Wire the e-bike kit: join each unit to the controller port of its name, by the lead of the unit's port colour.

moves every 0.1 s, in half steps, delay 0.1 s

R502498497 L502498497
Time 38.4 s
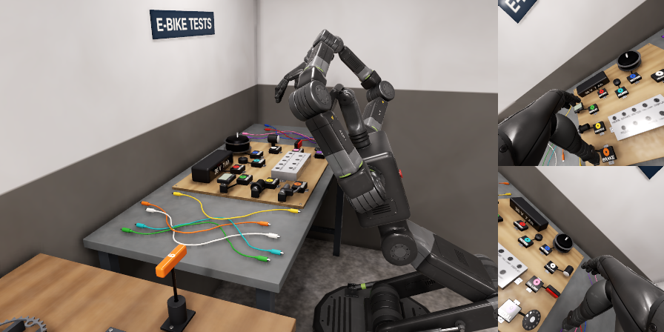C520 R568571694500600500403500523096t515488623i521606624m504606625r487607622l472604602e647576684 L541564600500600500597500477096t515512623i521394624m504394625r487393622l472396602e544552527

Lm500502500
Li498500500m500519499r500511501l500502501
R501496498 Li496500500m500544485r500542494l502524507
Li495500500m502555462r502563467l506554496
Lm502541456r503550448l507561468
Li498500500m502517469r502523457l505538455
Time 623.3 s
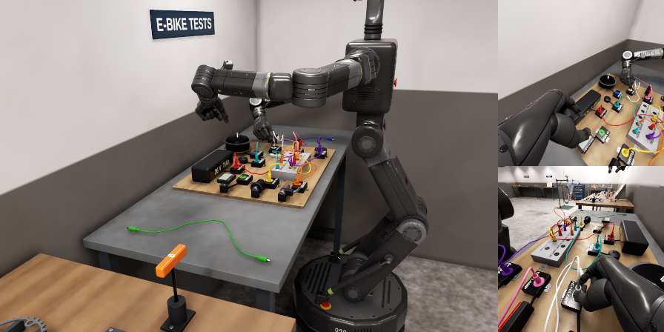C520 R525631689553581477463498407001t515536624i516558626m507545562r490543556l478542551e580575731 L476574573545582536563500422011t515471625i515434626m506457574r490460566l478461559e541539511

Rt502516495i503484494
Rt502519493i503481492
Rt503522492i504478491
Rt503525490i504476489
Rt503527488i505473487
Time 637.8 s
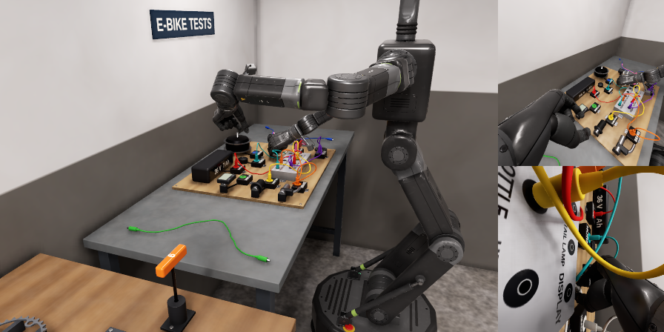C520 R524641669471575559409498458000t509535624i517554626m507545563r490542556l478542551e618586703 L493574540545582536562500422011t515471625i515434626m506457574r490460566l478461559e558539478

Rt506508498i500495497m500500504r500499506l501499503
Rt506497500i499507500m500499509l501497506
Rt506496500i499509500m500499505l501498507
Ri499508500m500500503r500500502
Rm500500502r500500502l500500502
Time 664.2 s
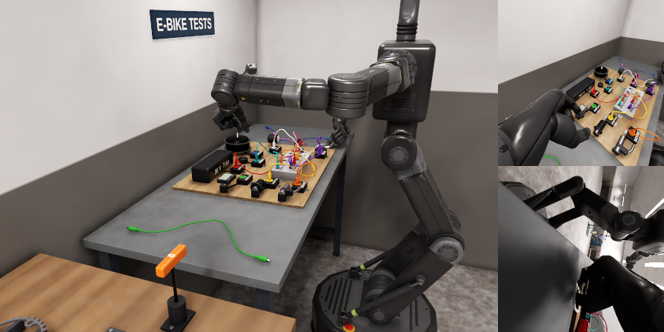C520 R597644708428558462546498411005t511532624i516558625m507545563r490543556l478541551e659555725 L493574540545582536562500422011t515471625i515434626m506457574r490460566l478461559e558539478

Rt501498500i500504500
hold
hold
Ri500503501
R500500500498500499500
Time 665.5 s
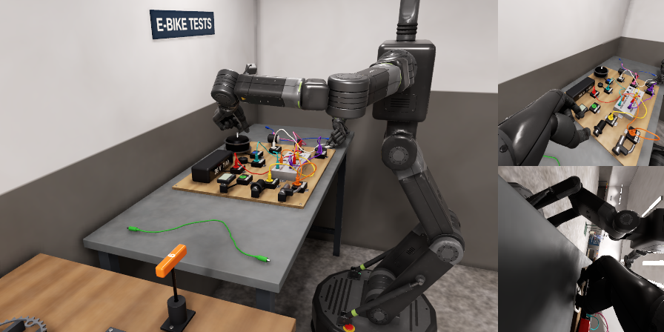C520 R598645709429558460546495411008t512530624i516561625m507545563r490543556l478541551e658556725 L493574540545582536562500422011t515471625i515434626m506457574r490460566l478461559e558539478

hold
Ri500500499
hold
R496504500497500498500
R494504501493500496500
hold
R497504501i501499501
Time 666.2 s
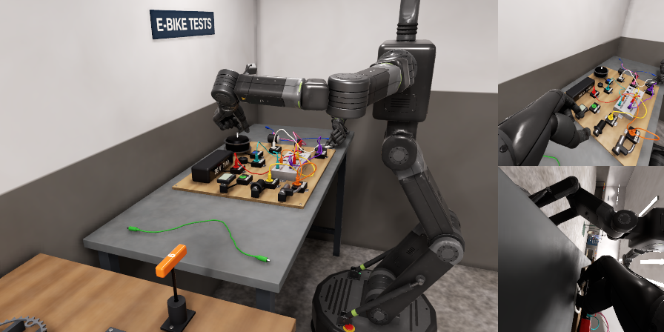C520 R597645709430558458546491411008t511531624i515562624m507545563r490543556l478541551e657557725 L493574540545582536562500422011t515471625i515434626m506457574r490460566l478461559e557539478

hold
Ri501498500
hold
hold
R497502501t504505501i500497501m499498511r500497510l501498508
hold
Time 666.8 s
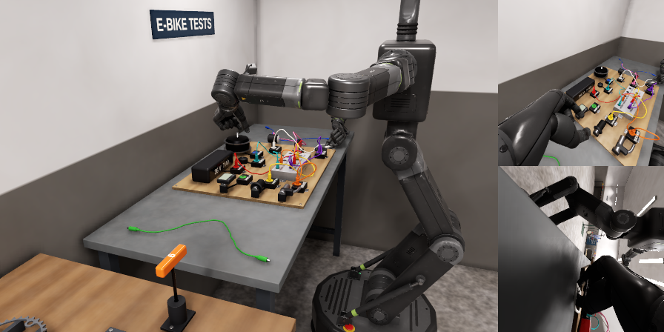C520 R597645709430558458546491412008t511531624i516561625m507545563r490543557l478541551e657557725 L493574540545582536562500422011t515471625i515434626m506457574r490460566l478461559e558539478

Rt503506500i500496500
Rt503507500i501493500
R498502499t503507499i501492499
Rt503508498i501492498
Rt505521493i504479492m500500498r500500498l500500498
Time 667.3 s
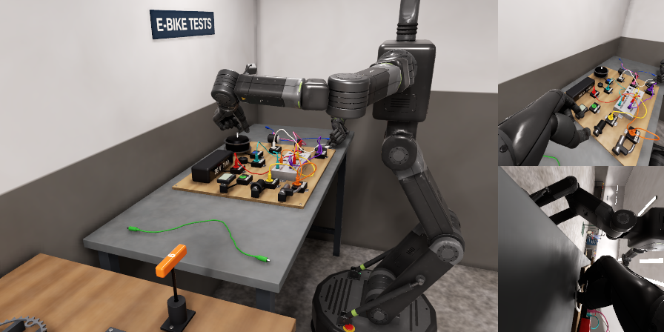C520 R597645709430558458546491411001t512535625i515559627m506543574r490540566l479539559e657557725 L493574540545582536562500422011t515471625i515434626m506457574r490460566l478461559e558539478

Rt506532487i506469485m500500497r500500497
Rt506534484i507465482r500500497l501500497
Rm500500497r500500497
Rm500500497r500500497l501501498
Rm500500497r500500497l500500498
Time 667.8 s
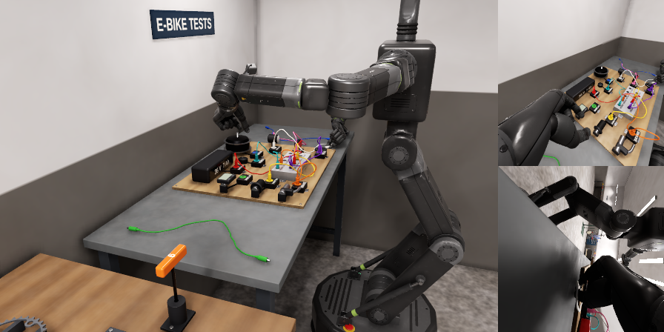C520 R597645709430558458546491412000t511538624i516559627m506543570r490540562l479539556e657557725 L493574540545582536562500422011t515471625i515434626m506457574r490460566l478461559e558539478

hold
R497490501t507529487i506468485m500500497r500500497l500500498
R497468498501502498500t507527489i505470487l500501498
R491440492506506490500t507523491i504474489m500500497r500501497l500501498
R484416480512512477500t506515496i502483494m500500497l500501498
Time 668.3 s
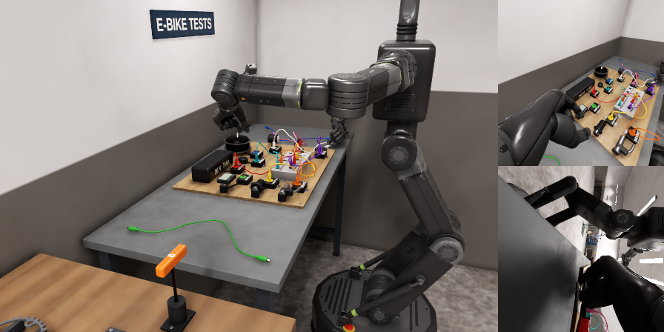C520 R597641708430559459545491411000t510538624i517558627m506544566r490540558l479540553e660553726 L493574540545582536562500422011t515471625i515434626m506457574r490460566l478461559e558539478

R474400467518516464500t506512497i500486495
R466394457520520454500m500501498r499501499l500501499
R460398451522524448500
R456406446519528445500r500501499
R449416439515528443500r500502499
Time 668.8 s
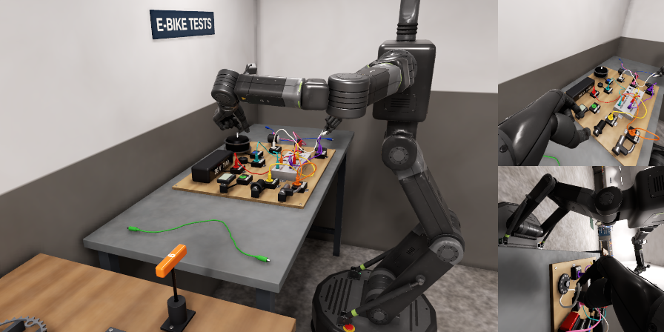C520 R590620700450584480528494404000t511536625i516558627m506545563r490542556l478542551e669540726 L493574540545582536562500422011t515471625i515434626m506457574r490460566l478461559e557539478

R442430432511530443500t504514496
R433446423508530443500
R428456416506532442500i502487496e381516511
R422466407504534443500t504515495i503486495
R419476405501534443500t504517495i503484495
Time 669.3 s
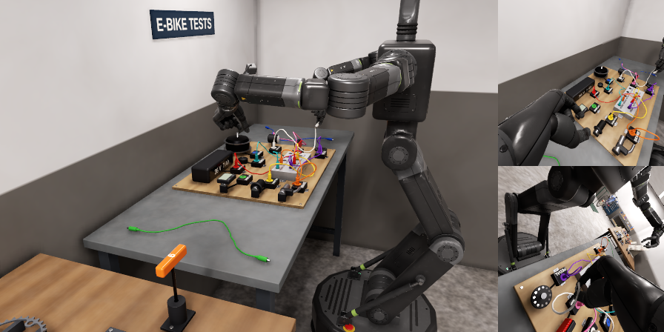C520 R576606683491599495501495400001t512536625i516558627m506545563r490543556l478542551e646543728 L493574540545582536562500422011t515471625i515434626m506457574r490460566l478461559e557539478

R415486400497536446500t504514496i502486496
R415490400494536446500
R415504400492536450500t504515496i502485495
R418526402488536452500t503517495i502483494
R429554414489536462500t504519494i503481493
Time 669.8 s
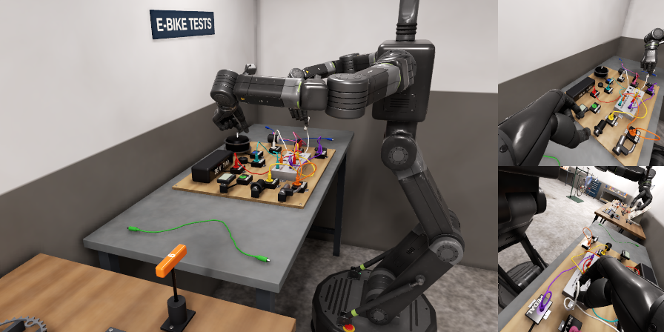C520 R557604659533593488471498404000t513536626i517558627m506545563r490543556l478542551e611549718 L493574540545582536562500422011t515471625i515434626m506457574r490460566l478461559e557539478

R450578437494532477500t504521493i503479492
R472582463498522489500t504523492i503478491
R488568482499514497500t505524491i501476490
R495542492500508500500
R500520500t507518494i500482493m500501500
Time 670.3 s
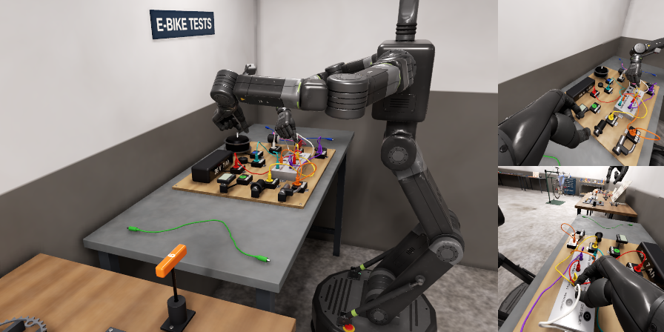C520 R547620646545586476453501412000t508537625i517557627m506545563r490543556l478542551e602558711 L493574540545582536562500422011t515471625i515434626m506457574r490460566l478461559e558539477

Rt507513497i502487496
R502500501
hold
hold
hold
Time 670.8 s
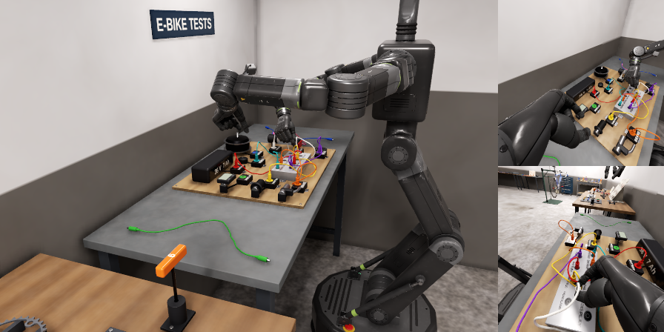C520 R547621646544586476452501412001t511536626i516558627m506545563r490543556l478542551e602559710 L493574540545582536562500422011t515471625i515434626m506457574r490460566l478461559e558539478

R503498502
hold
R503498502
R506496502
hold
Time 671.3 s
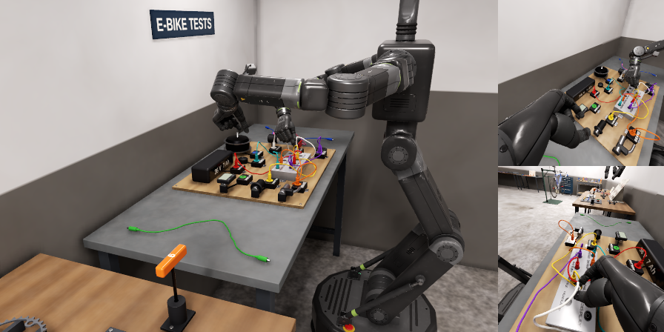C520 R547621646544587476452500412001t512536626i516558627m506545563r490543556l478542551e603559711 L493574540545582536562500422011t515471625i515434626m506457574r490460566l478461559e558539478

hold
hold
R511504505499500497500t504517495i503484495
R519506507497500493500t504520493i503480493
R527510510497500491500t504521493
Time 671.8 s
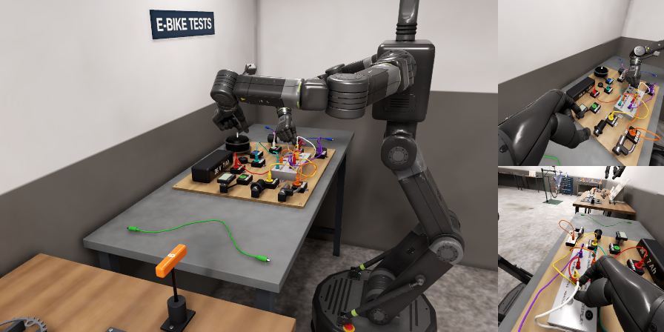C520 R549622646546586476452501412001t512536626i516558627m506545563r490543556l478542551e603559711 L493574540545582536562500422011t515471625i515434626m506457574r490460566l478461559e558539478

R525510509497500491500
R519512507
R509514504
R503512502
R502510501
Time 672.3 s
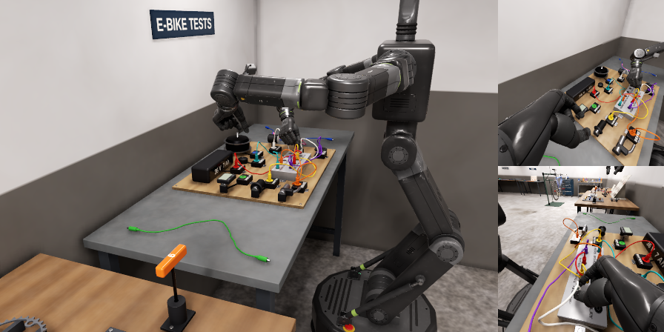C520 R552625648549583475452502412000t512536626i515558627m506545563r490543556l478542551e605561711 L493574540545582536562500422011t515471625i515434626m506457574r490460566l478461559e558539478

R502508501
R502508501
hold
hold
Rt505524492i505476491
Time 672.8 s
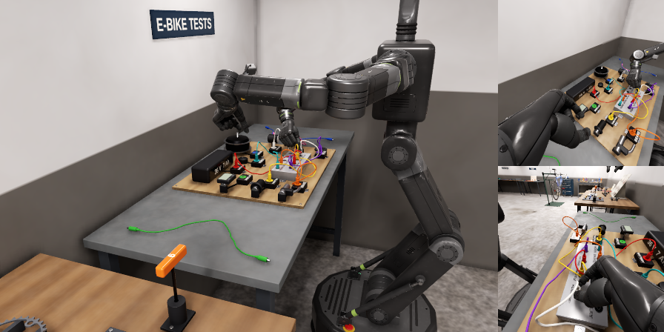C520 R552626648549583474452502412000t512536626i515558627m506545563r490543556l478542551e605561711 L493574540545582536562500422011t515471625i515434626m506457574r490460566l478461559e558539478

Rt505527490i505473489
Rt506530488i506470487
Rt506533486i506468485
Rt507535484i507465483
R503502502t507537482i507464481
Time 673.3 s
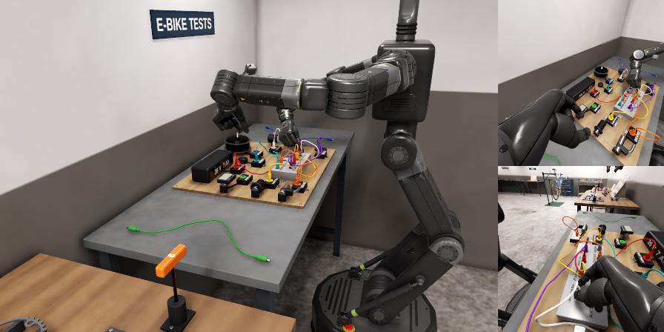C520 R552626648549583474452502412000t512537626i516557627m506545563r490543556l478542551e605561711 L493574540545582536562500422011t515471625i515434626m506457574r490460566l478461559e558539478

R503506502
R502510501
R502510501
R502512504
R502514504
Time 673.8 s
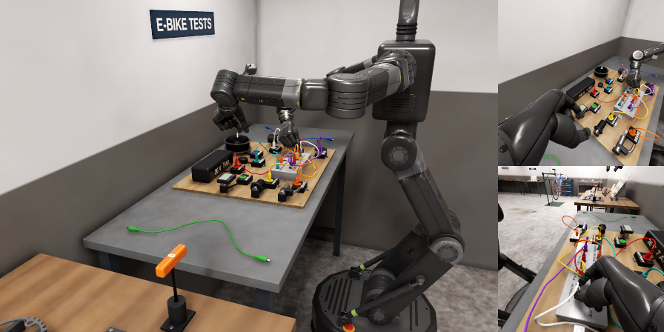C520 R552627648549583474452501412000t512537625i516557627m506545563r490543556l478542551e604562710 L493574540545582536562500422011t515471625i515434626m506457574r490460566l478461559e558539478

R503516502
hold
hold
hold
R505512503
R504514505
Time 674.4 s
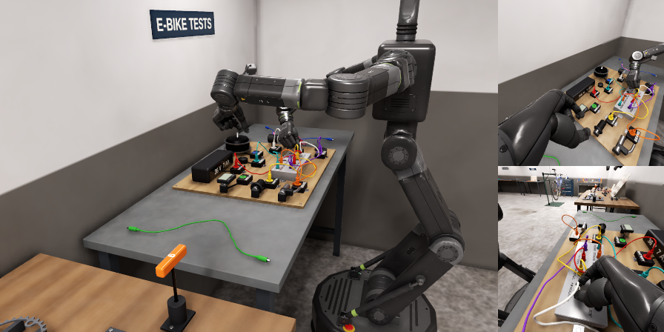C520 R552628648549583474452501412000t512537625i517557627m506545563r490543556l478542551e604563710 L493574540545582536562500422011t515471625i515434626m506457574r490460566l478461559e558539478

R504518505
R504520505
hold
hold
R512504500t508524488i506470484
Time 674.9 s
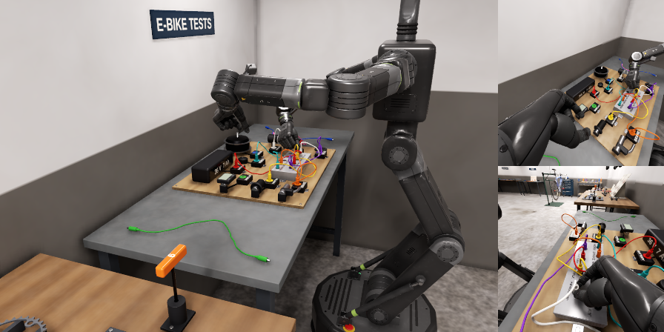C520 R550630648549583474452501413000t510550621i517552626m506545563r490543556l478542551e603564709 L493574540545582536562500422011t515471625i515434626m506457574r490460566l478461559e558539478

R515492503t508515493i504476488
R515484503t508510496i503482492m500499501r500499501l501500501
R513482501t507505499i502487495m500499503r500499502l501499502
R512486500t507506498i502485494m500499503r500499503l501499502
R509492501t507508497i503483493m500499503l500499502
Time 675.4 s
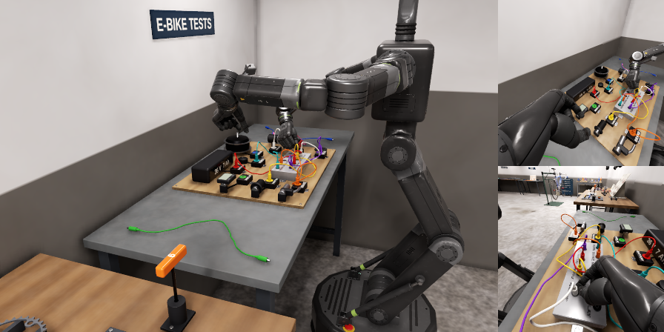C520 R551628648549584474452501413000t509548622i516554626m506545564r490542557l479541552e604562710 L493574540545582536562500422011t515471625i515434626m506457574r490460566l478461559e558539477

Rt507509497i503482493
Rt508510496i504481492
Rt508511496i504480492
R503488502t507509497i503482493m500500501r500499501
R492472505t507497501i502493497m500500502r500500502l500500502
R480450509500500500500t506485502i499506499m500500504r500501504
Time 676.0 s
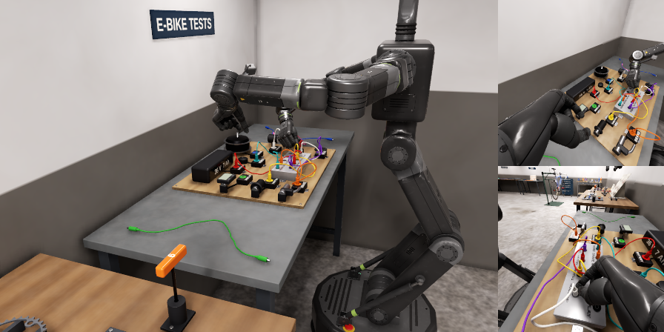C520 R551626648549583475452502412000t509547622i516552626m506544567r490541560l478540554e604561710 L493574540545582536562500422011t515471625i515434626m506457574r490460566l478461559e558539477

R471428515502500504500t506482502i499512500m500500506r500500504l501498504
R471414515503500509500m500500506
R474408514507500514500r500500502l501499503
R482414510509500515500r500500502
R487428509507500514500r500499501
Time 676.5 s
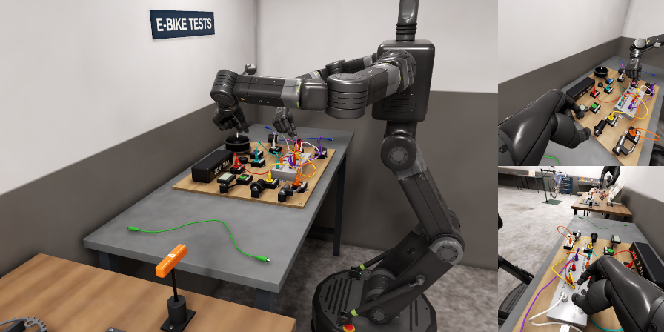C520 R544607651542588478452502413010t515529624i516564626m506544574r490542565l479539559e603551713 L493574540545582536562500422011t515471625i515434626m506457574r490460566l478461559e558539478

R494452506505500510500r500499501
hold
Rr500499501
hold
hold
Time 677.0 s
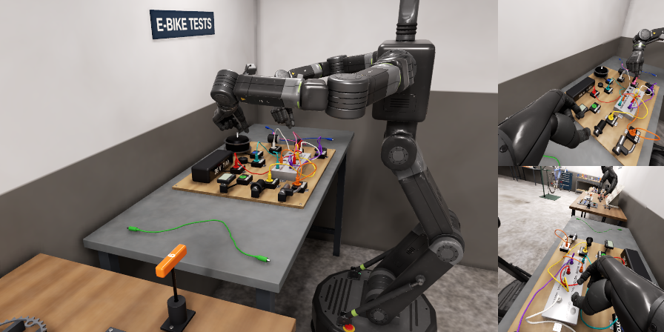C520 R542601652538590480451502413010t515529624i516564626m506544574r490540566l479539559e603548714 L493574540545582536562500422011t515471625i515434626m506457574r490460566l478461559e558539478

hold
hold
B506494500
B516483500
B527471500
B535463500
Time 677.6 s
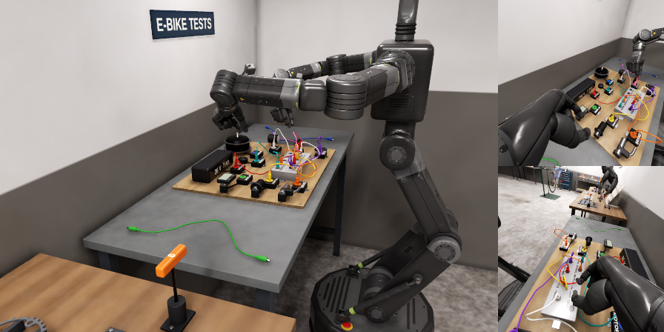C520 R540601658538591481452502412010t515529624i516564626m506544574r490540566l479539559e601548722 L491574546545582536562501422011t515471625i515434626m506457574r490460566l478461559e555539485

B540458500
B540458500
B534463500
B527471500
B516483500
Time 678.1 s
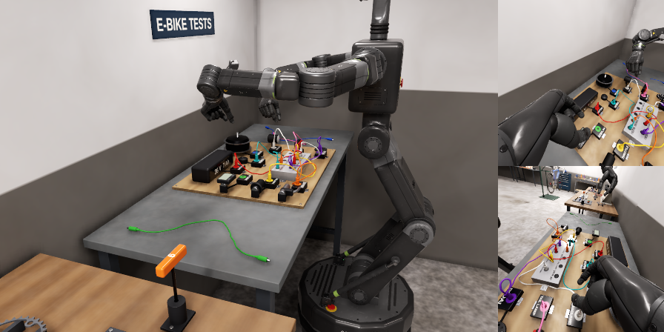C520 R528602686539590480452501413010t515529624i516564626m506544574r490540566l479539559e590548747 L479574574546582535562499422011t515471625i515434626m506457574r490460566l478461559e545539510

hold
R504494491
hold
hold
hold
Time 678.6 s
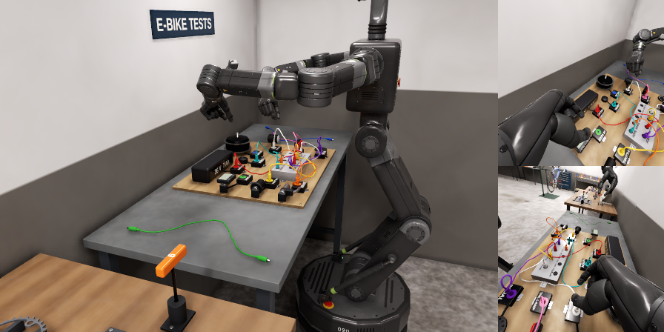C520 R529601685538590481452502413010t515529624i516564626m506544574r490540566l479539559e589548749 L479574573545582536562500422011t515471625i515434626m506457574r490460566l478461559e544539512

hold
hold
hold
hold
hold
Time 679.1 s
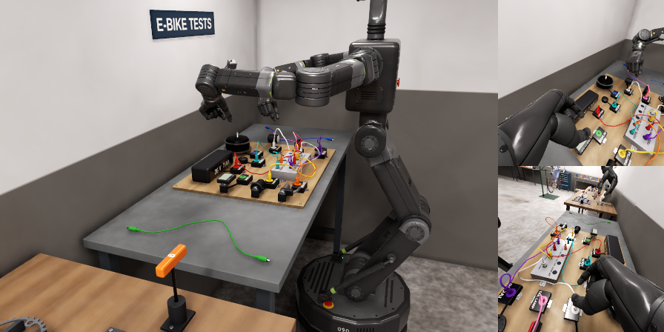C520 R528601686538590480451501413010t515529624i516564626m506544574r490540566l479539559e589548749 L479574575545582536562500422011t515471625i515434626m506457574r490460566l478461559e543539512

hold
R502500527503502507500
R502502556507506512500
R501504587510510518500
R502504604512512522500
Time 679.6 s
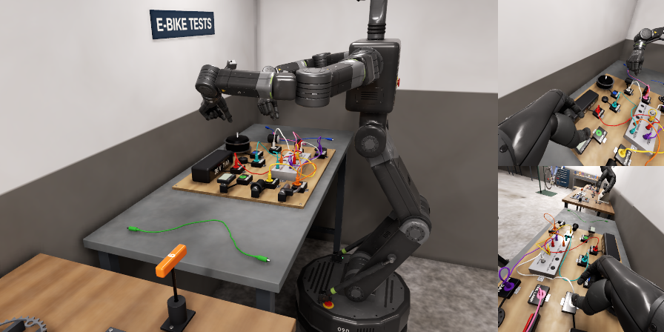C520 R528602695532593483449502414010t515529624i516564626m506544574r490540566l479539559e594547752 L479574575545582536562500422011t515471625i515434626m506457574r490460566l478461559e543539512

R503506621516514527500
R503506633519516529500
R502508637521516530500
R502508641522518528500
R500510640522518528500
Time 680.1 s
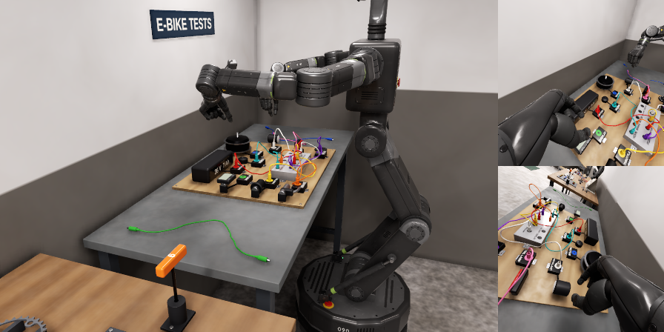C520 R527604726508600495438501422010t515529624i516564626m506544574r490540566l479539559e611545759 L479574574545582536562500422011t515471625i515434626m506457574r490460566l478461559e543539512

R500510640523518527500
R502510637523516527500
R501512636524516525500
R499518638526516526500
R499526635529518526500
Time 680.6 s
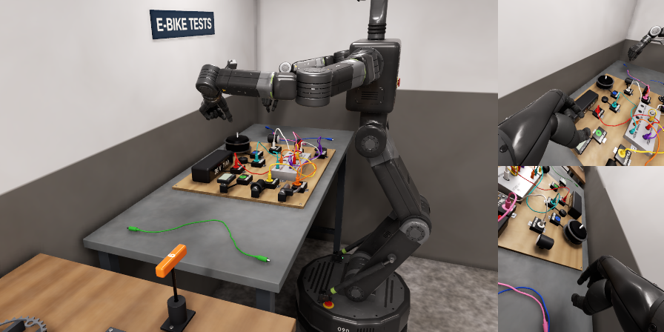C520 R526608761487598515427500432010t515529624i516564626m506544574r490540566l479539559e622546761 L479574575545582536562500422011t515471625i515434626m506457574r490460566l478461559e543539512

R499538630529518526500
R499548628530518524500
R500566621530518524500
R498574610531518522500
R499580597529516521500
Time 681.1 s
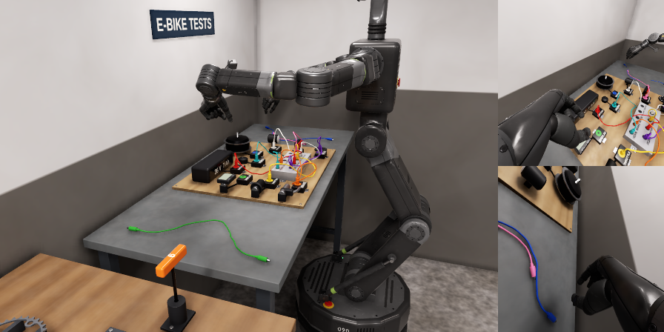C520 R525620792472587540418500443010t515529624i516564626m506544574r490540566l479539559e624553760 L479574575545582536562500422011t515471625i515434626m506457574r490460566l478461559e543539512

R497576579527514517500
R499564557520512513500
R499546535513508509500
R499522516508504505500
R500508504
